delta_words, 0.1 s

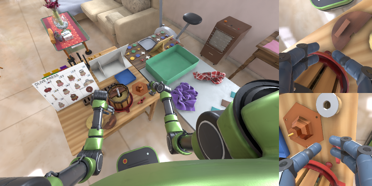R 90 855 537, -17 95 25, 54 31 -79, 13, tips 0 -16 146, 12 14 147, -12 15 147. L -229 844 325, 34 94 -8, -94 34 0, 21, tips 0 20 145, 12 -19 147, -12 -18 146. Base. Camera 1757, 0 86 51, 100 0 0

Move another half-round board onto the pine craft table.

R right 0 open 1t500500500i500500500m500500500 L right 1 up 39 away 16 tipaway 7 ccw 20 tipright 6 open 1t500500500i500501500m500500500 B500500500
